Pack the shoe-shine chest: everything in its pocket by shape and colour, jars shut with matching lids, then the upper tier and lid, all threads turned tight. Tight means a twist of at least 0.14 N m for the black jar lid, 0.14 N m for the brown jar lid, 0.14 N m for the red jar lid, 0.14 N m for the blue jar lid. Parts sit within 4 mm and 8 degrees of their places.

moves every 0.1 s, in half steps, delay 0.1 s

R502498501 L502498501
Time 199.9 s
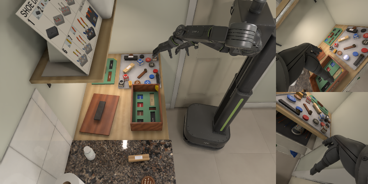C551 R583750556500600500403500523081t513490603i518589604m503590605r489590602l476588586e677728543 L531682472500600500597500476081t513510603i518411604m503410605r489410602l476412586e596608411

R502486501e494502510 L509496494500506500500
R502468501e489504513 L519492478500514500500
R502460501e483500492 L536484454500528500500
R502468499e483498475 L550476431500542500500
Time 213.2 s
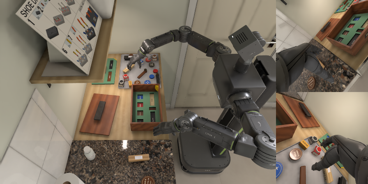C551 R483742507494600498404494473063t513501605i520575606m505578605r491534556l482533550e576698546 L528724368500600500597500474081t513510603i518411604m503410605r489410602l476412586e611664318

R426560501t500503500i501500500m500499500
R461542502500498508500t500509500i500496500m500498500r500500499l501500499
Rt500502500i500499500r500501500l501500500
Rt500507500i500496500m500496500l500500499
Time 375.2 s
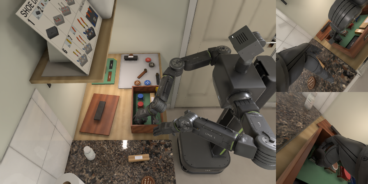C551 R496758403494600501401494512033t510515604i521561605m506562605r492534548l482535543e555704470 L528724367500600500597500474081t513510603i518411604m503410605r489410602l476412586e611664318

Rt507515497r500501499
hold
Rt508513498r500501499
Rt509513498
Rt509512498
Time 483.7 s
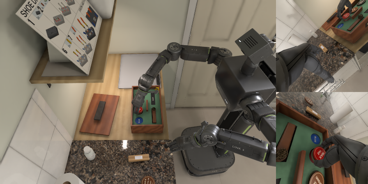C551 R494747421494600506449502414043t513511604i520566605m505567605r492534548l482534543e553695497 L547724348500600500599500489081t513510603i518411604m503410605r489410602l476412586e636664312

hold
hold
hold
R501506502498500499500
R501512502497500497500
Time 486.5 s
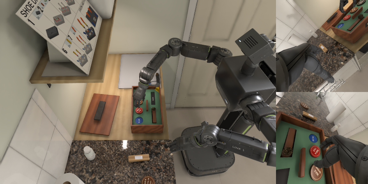C551 R498740429500600500441500419043t512511605i520567606m505567606r492534554l482533549e555692506 L547724348500600500599500489081t513510603i518411604m503410605r489410602l476412586e636664312

R567496654499554498500t500504500i500495500
R570498658499556498500t500504500
R572500657500556500500m500498499
R572500657502556499500t500508499i499495499m500495499r500500499l500500499
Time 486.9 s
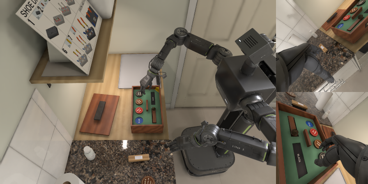C551 R508739454500600499419499441034t513515605i520562606m505563606r492534555l482533550e566688529 L547724348500600500599500489081t513510603i518411604m503410605r489410602l476412586e636664312

R572500657502556499500t500501500i499500500m500499500r500500501
R570500658501556498500i500501500m500501500
R569502656501556498500r500500501
R566512650501554498500l500500501
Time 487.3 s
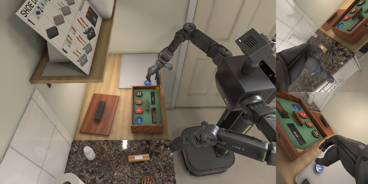C551 R520739480500600499405499470031t513518605i520561605m505561605r492534556l482533550e584691547 L547724348500600500599500489081t513510603i518411604m503410605r489410602l476412586e636664312

R560530637502548499500
R547568603502536499500
R532600566502524499500
R517606533
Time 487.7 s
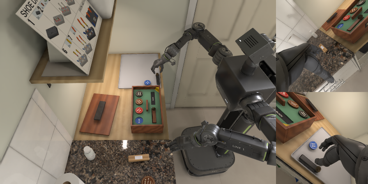C551 R529746501499600499400499495033t513517605i520562605m505562605r492534556l482533550e604697558 L547723348500600500599500489081t513510603i518411604m503410605r489410602l476412586e636664312

R507590513
R503556503
hold
hold
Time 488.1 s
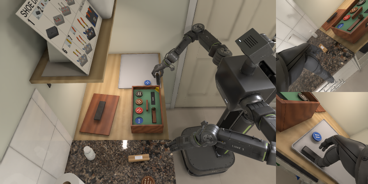C551 R530760504500600499400500499033t513517605i520562605m505562605r492534556l482533550e606700558 L547724348500600500599500489081t513510603i518411604m503410605r489410602l476412586e636664312

R504500501
hold
hold
hold
hold
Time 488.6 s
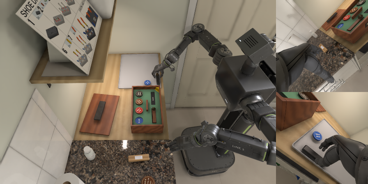C551 R530760504500600500400500499033t513517605i520562605m505562605r492534556l482533550e605700558 L547724348500600500599500489081t513510603i518411604m503410605r489410602l476412586e636664312

R501498498
hold
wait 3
R502514499500502500500
R500528500
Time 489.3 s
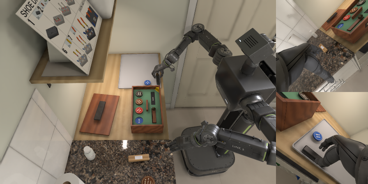C551 R530760503500600500400500498033t513517605i520562605m505562605r492534556l482533550e605700558 L547724348500600500599500489081t513510603i518411604m503410605r489410602l476412586e636664312

R496532499
R492524500e480496495
R489512499
R487504499502500499500
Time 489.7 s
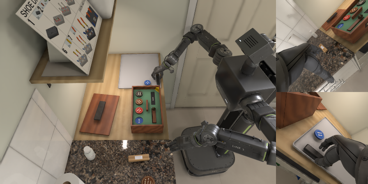C551 R529765503500600500400500499033t513517605i520562605m505562605r492534556l482533550e603700557 L547724348500600500599500489081t513510603i518411604m503410605r489410602l476412586e636664312

R485500500
R484498500
R484496500500500500500
R488494501
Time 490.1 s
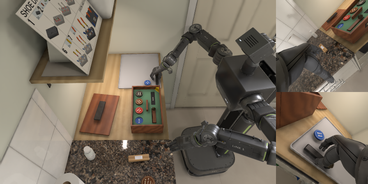C551 R527765503500600500400500499033t513517605i520562605m505562605r492534556l482533550e600699556 L547724348500600500599500489081t513510603i518411604m503410605r489410602l476412586e636663312

R498484501
R508474500
R512476499
hold
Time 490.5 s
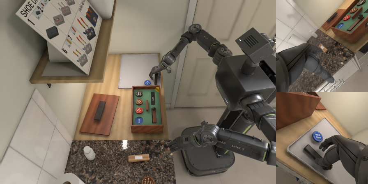C551 R525763503500600500400500499033t513517605i520562605m505562605r492534556l482533550e600699556 L547724348500600500599500489081t513510603i518411604m503410605r489410602l476412586e636663312

R504494501
hold
hold
hold
